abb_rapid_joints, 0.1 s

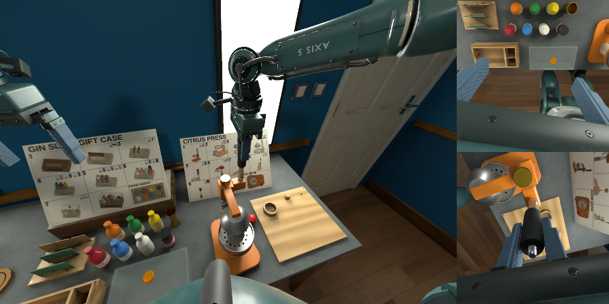R joints 132 17 -122 94 -50 75 141, 443 -64 366, 0 -1 -100, 99 14 0, 24. L joints 128 69 -95 113 -65 112 -132, 349 319 443, 1 0 -100, 0 -100 0, 110. Torso joints 485. Base. Camera 116 -6 617, 80 -4 -60, -6 -100 0
T_ROB_R: MoveAbsJ [131.9,17.2,-122.3,94.0,-50.0,74.7,141.0], vmax, fine, tool0;
T_ROB_R: g_MoveTo 24.4;
T_ROB_L: MoveAbsJ [128.4,69.4,-95.2,112.9,-64.7,112.2,-132.0], vmax, fine, tool0;
T_ROB_L: g_MoveTo 110.0;
Set_torso [485.3];
Set_base [0.0,0.0,0.0];

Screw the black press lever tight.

T_ROB_R: MoveAbsJ [133.7,16.1,-124.8,94.0,-47.8,72.4,155.5], vmax, fine, tool0;
T_ROB_R: g_MoveTo 0.3;
T_ROB_L: MoveAbsJ [128.3,69.3,-95.2,112.7,-64.8,112.1,-132.1], vmax, fine, tool0;
Set_base [0.1,0.0,0.0];
